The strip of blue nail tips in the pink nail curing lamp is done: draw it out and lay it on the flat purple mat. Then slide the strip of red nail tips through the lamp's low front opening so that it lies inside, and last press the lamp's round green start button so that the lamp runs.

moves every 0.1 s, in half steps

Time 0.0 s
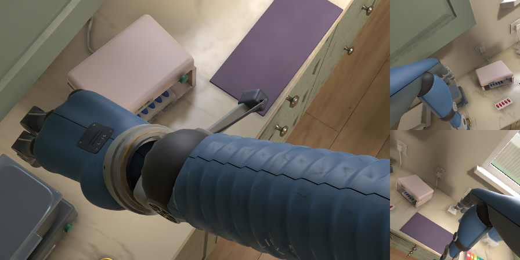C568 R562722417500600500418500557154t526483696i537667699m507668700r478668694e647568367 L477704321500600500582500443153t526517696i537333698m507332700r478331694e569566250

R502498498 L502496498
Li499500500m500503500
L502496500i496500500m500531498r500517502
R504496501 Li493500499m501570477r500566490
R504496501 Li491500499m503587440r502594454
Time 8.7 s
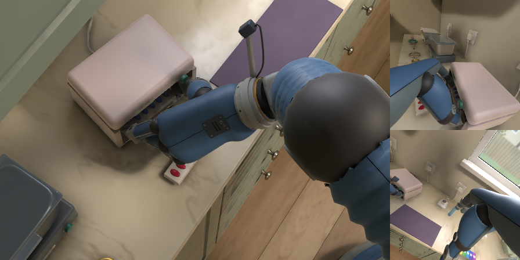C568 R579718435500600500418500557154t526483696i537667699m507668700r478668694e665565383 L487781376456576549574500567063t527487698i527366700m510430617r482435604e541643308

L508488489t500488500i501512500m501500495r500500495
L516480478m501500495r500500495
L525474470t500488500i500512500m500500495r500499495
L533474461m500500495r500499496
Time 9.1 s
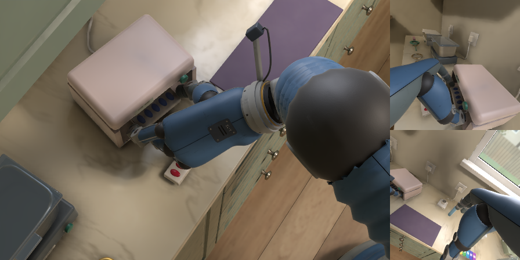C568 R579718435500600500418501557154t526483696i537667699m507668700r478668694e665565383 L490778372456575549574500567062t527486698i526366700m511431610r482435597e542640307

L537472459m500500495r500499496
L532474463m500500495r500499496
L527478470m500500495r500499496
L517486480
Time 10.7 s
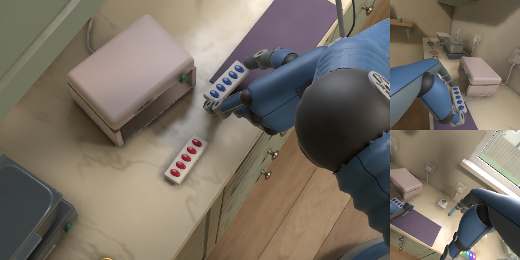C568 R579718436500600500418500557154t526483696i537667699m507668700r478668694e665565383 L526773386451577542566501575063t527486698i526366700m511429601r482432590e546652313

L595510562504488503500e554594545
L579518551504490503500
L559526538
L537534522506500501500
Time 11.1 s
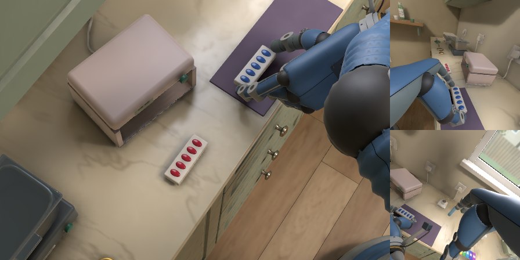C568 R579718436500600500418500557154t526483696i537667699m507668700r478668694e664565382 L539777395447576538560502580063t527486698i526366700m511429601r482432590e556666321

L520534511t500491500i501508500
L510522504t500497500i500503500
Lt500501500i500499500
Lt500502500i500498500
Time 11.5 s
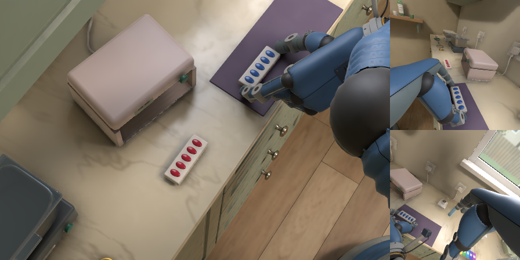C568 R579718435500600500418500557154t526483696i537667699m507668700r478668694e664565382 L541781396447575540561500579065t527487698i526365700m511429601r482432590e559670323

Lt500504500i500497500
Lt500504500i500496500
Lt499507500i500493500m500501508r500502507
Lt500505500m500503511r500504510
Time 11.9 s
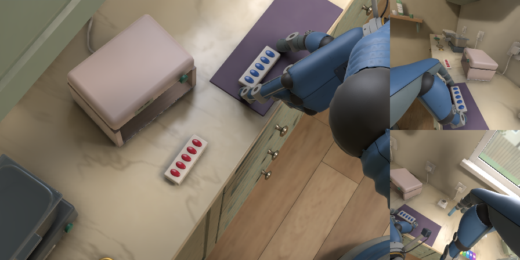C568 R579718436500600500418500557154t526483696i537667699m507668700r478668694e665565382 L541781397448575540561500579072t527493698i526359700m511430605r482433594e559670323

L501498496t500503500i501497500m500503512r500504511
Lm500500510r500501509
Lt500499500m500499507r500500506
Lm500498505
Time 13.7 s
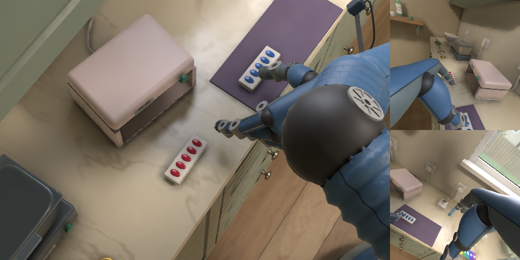C568 R579718435500600500418500557154t526483696i537667699m507668700r478668694e665565383 L528773374446573543561499579075t526494698i527357700m511430619r482435606e543658312

L436500395501496504500
L437500397501496504500
L437502399499496504500
L442500406499496504500e454492448
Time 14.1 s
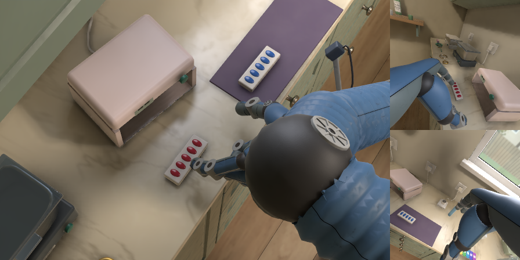C568 R579718435500600500418500557154t526483696i537667699m507668700r478668694e665565383 L517773356444570544561499579075t526494698i527357700m511430619r482435606e532653301

L450500419e457498451
L465500438500496502500e471500465
L476498458e483500479
L488498476e495504493
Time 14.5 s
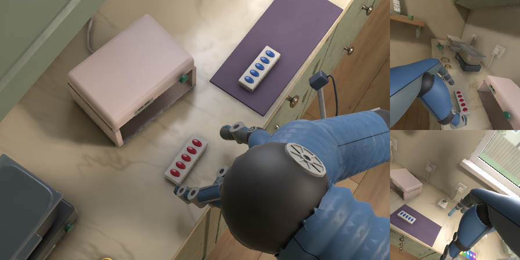C568 R579718435500600500418500557154t526483696i537667699m507668700r478668694e665565383 L511774346443570544561499579075t526494698i527357700m511430619r482435606e526652293

Le500504500
hold
hold
hold
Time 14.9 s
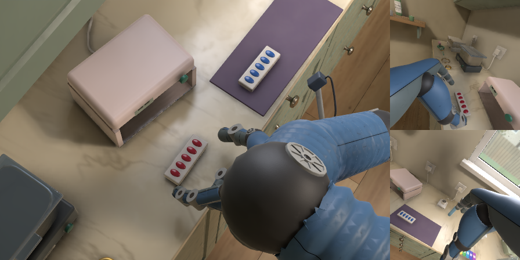C568 R579718436500600500418500557154t526483696i537667699m507668700r478668694e665565383 L510774345443570543560500580075t526494698i527357700m511430619r482435606e526652293

L489508506500498502500
L477520515500496502500t501497500i500504500m500500499r500500499
L473530520500494500500t501500500i499500500m500500501r500500501
L475534518500494500500t500496500i500504500m500500499r500500499
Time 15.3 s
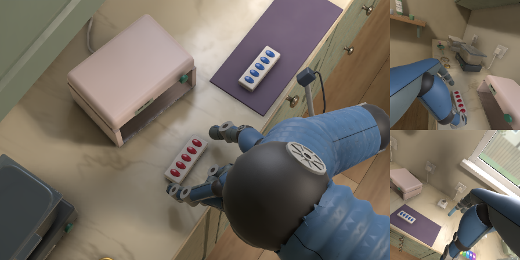C568 R579718436500600500418500557154t526483696i537667699m507668700r478668694e665565383 L506778348441570541558501582073t527493698i526358700m511430619r482435606e526655295

L482532511502496500500t500501500i500499500m500500501r500500501
L489528504i500499500
L496516499
hold
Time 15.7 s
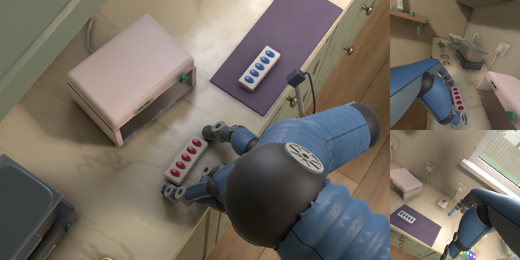C568 R579718435500600500418500557154t526483696i537667699m507668700r478668694e665565383 L504783350440569541556500583073t527493698i526357700m511430620r482435607e527660296

hold
Lt499500500
hold
Lt499501500i500499500
hold
Lt499497500i500503500
Lt499489500i500511500
Li500511500
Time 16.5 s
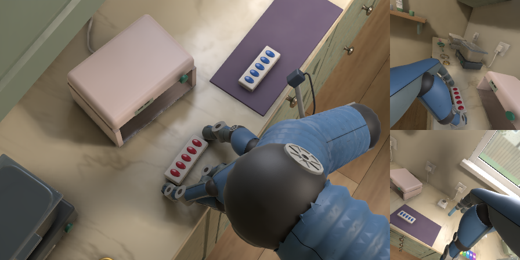C568 R579718435500600500418500557154t526483696i537667699m507668700r478668694e665565383 L504783350440569541557500582069t527491698i526361700m511430620r482435607e527660296

Lt499489500i500510500
Lt499499500i500501500m500500499r500500499
Lt500495500i501505500m500501495r500500495
Lt500491500i501508500
Lt500491500m500501495r500500495
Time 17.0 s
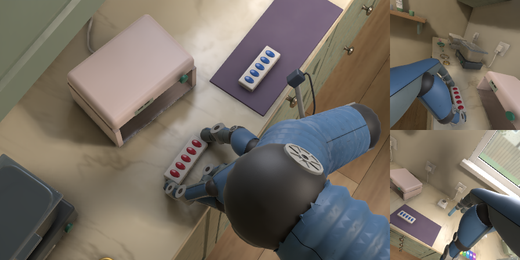C568 R579718435500600500418500557154t526483696i537667699m507668700r478668694e665565383 L504783350440569541557500582063t527487698i526365700m511430617r482435604e527660296

L500496498t500489500i501511500m500500495r500500495
L498484502m500500495
L495474507500504500500m500500495r500499495
L484474526500512500500m500500495r500499496
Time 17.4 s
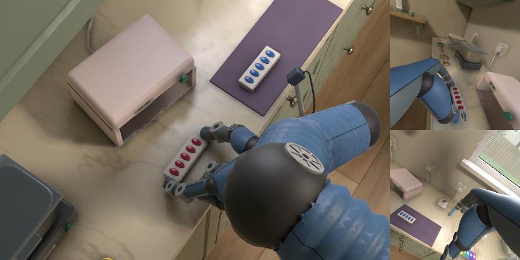C568 R579718435500600500418500557154t526483696i537667699m507668700r478668694e665565383 L504781350441569541557500582062t527486698i527366700m511430610r482435598e527658296

L473486542498522500500m500500495r500499496
L465496555498526500500m500500495r500499496
L462498559500528500500
L470498550500522500500m500499497r500498497
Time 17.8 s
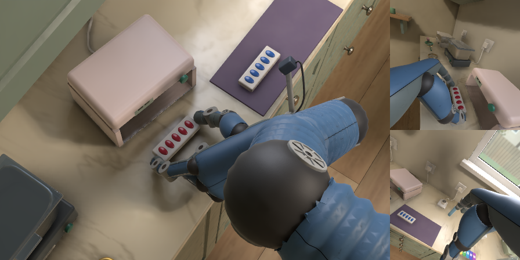C568 R579718435500600500418500557154t526483696i537667699m507668700r478668694e665565383 L498780360447570549568501573062t527486698i527366700m511430604r482433592e527655295

L479498533500518500500
L491496517m500498498r499498498
hold
hold
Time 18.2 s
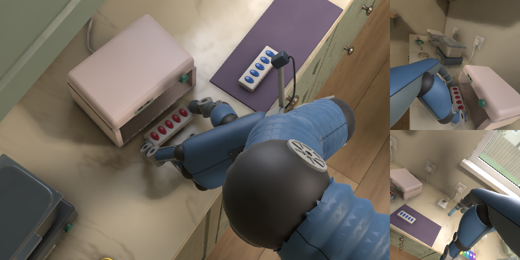C568 R579718435500600500418500557154t526483696i537667699m507668700r478668694e665565383 L496780365451570552574501567063t527486698i527366700m511429602r481431590e526653294

L500498498502500500500
hold
L498498500
L489498508
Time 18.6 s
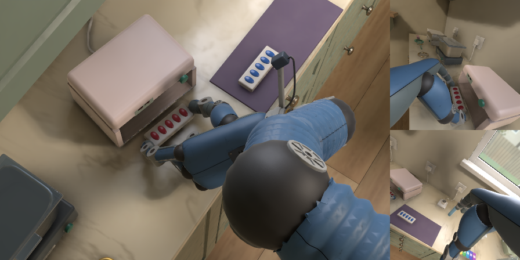C568 R579718435500600500418500557154t526483696i537667699m507668700r478668694e665565383 L496780365451570553574500567063t527486698i527366700m511428602r481431590e526654294

L481498519
L471498530
L468498533
L466498535
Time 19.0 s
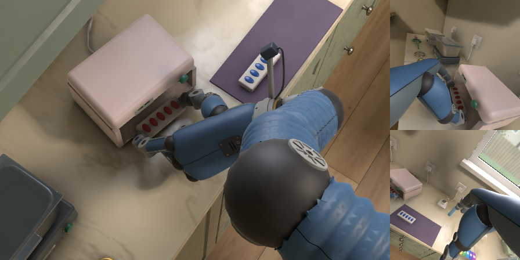C568 R579718436500600500418500557154t526483696i537667699m507668700r478668694e665565383 L491780371451570553574501568063t527486698i527366700m511428602r481431590e527655295

L468498535
L475500528502502500500
L482502521t501492500i501508500
L491500509t500497500i500503500
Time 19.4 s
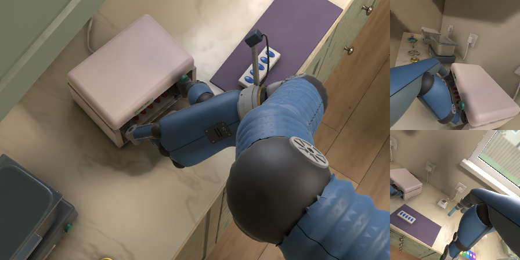C568 R579718436500600500418500557154t526483696i537667699m507668700r478668694e665565382 L486781376451570553574501567063t527486698i527366700m511428602r481431590e528657297

Lt500501500i500499500
Lt500502500i500498500
Lt500503500i500497500
L500498498
hold
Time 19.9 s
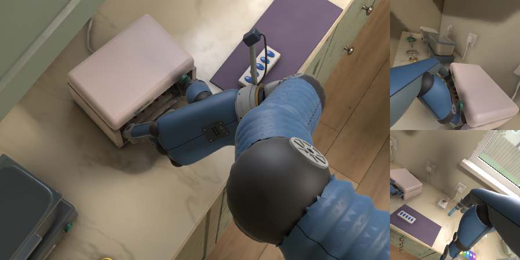C568 R579718435500600500418500557154t526483696i537667699m507668700r478668694e665565383 L485781377452569553574500567068t527489698i527362700m511428602r481431590e528657297

Li500498500m500501507r500502506
Lt499500500i500499500m500502508r501503507
Lm500501507
hold
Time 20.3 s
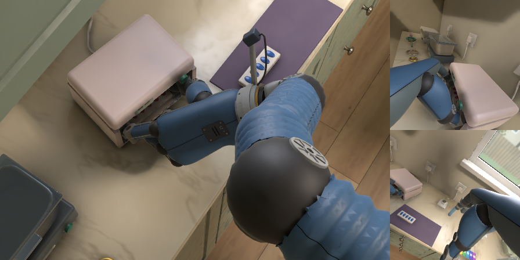C568 R579718435500600500418500557154t526483696i537667699m507668700r478668694e665565383 L485781377452569553574500567068t527489698i526361700m511430609r481434596e528657297

hold
L510494487i500499500
L520490477t499501500
L532486463
L537482455500498500500m500500504r500501504e490490486
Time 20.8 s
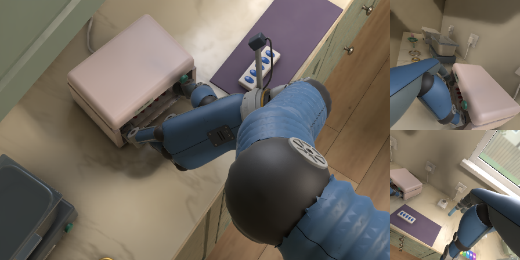C568 R579718436500600500418500557154t526483696i537667699m507668700r478668694e665565383 L487781375452569554574500567068t527490698i526361700m511430610r482434597e527655296

L542464452500494500500m500500507r500501507
L542442454500488498500m500500508r500501507
L532420463500484500500r500500505
L519410473498482500500m500500503r500500503
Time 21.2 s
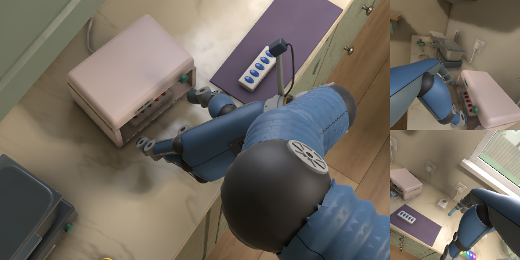C568 R579718435500600500418501557154t526483696i537667699m507668700r478668694e665565383 L495771366449569551570499571069t526490698i526361700m511430618r482435604e526649293

L507420483498484500500
L500438490498486500500m500500501
L499466494500492500500r500500501
L498484498
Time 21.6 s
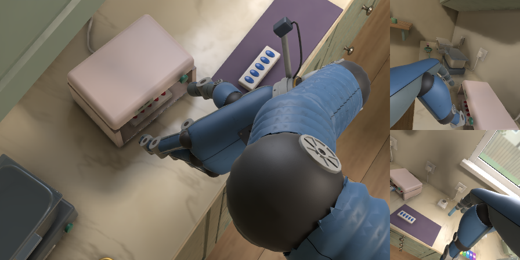C568 R579718435500600500418500557154t526483696i537667699m507668700r478668694e665565383 L496760363445570546564500577069t526490698i526361700m511430619r482435606e527641291

hold
hold
L501496496
hold
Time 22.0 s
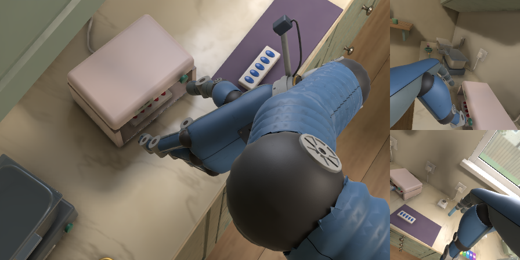C568 R579718435500600500418500557154t526483696i537667699m507668700r478668694e665565383 L496760364445570546564500577069t526490698i526361700m511430619r482435607e527641291

hold
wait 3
L496502501t500501500i500499500
L489506506
L486508512500498500500
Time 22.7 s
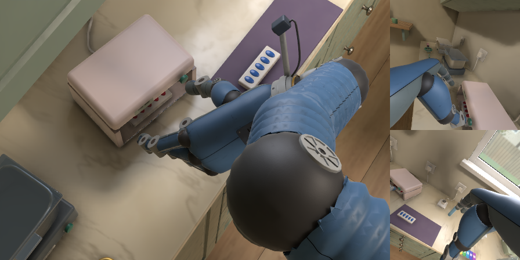C568 R579718435500600500418500557154t526483696i537667699m507668700r478668694e665565383 L495760364445570546564500577070t526491698i526360700m511430619r482435607e527642292

L488508512i500499500
hold
hold
L503494492
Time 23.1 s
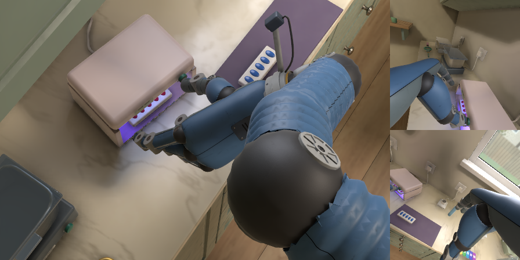C568 R579718436500600500418500557154t526483696i537667699m507668700r478668694e665565383 L493762366445570545564500577070t526491698i526359700m511430619r482435607e527643293

L508488487
L513484482
L517482480
L513486484
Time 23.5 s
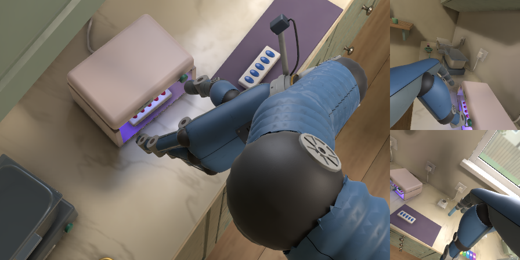C568 R579718435500600500418500557154t526483696i537667699m507668700r478668694e665565383 L495760364445570546564500577070t526491698i526359700m511430619r482435607e527641292

hold
hold
hold
L500498498
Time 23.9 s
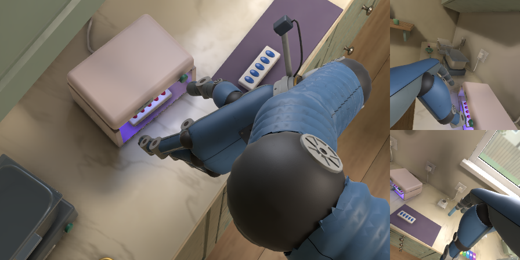C568 R579718436500600500418500557154t526483696i537667699m507668700r478668694e665565383 L496759363445570546564500577070t526491698i526359700m511430619r482435607e527640291

hold
hold
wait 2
L510488487t500503500i500497500
L522476475
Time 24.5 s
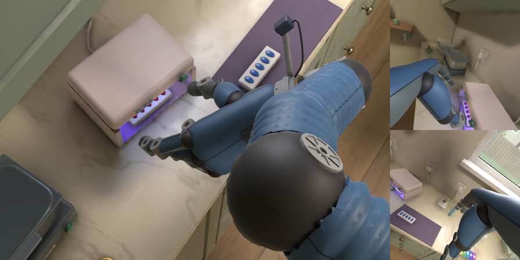C568 R579718435500600500418500557154t526483696i537667699m507668700r478668694e665565383 L496759363445570546563500577071t526491698i526359700m511430619r482435607e527640291

L539460458
L547452445
L552448439
L550450441
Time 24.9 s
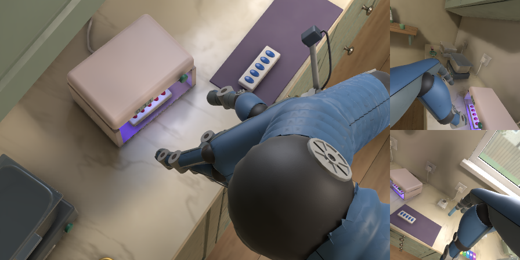C568 R579718435500600500418500557154t526483696i537667699m507668700r478668694e665565383 L505750353445569546564499577074t526494698i526357700m511430619r482435607e527633287

L540458454
L528470466
L515484480
hold
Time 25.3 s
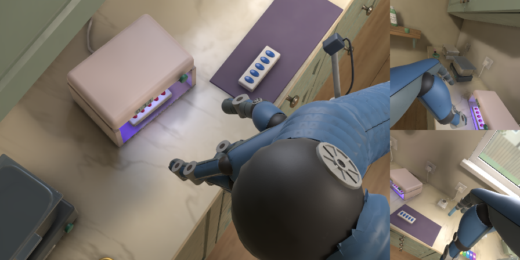C568 R579718435500600500418500557154t526483696i537667699m507668700r478668694e665565383 L510745347445570546564500577074t526494698i526357700m511430619r482435607e527628285

hold
hold
hold
hold
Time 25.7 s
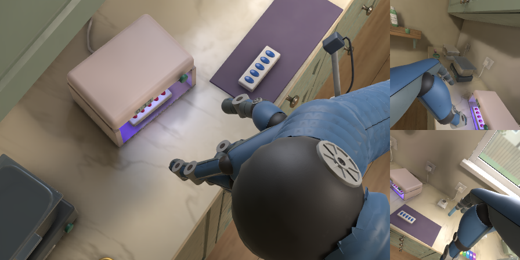C568 R579718436500600500418500557154t526483696i537667699m507668700r478668694e665565383 L510745348445570546564500577074t526494698i526357700m511430619r482435607e527628285

hold
hold
hold
hold
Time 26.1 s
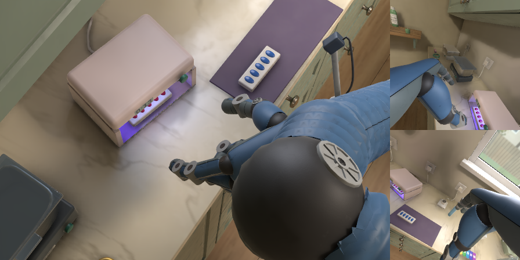C568 R579718435500600500418500557154t526483696i537667699m507668700r478668694e665565383 L510745348445570546563500577074t526494698i526357700m511430619r482435607e527628285

hold
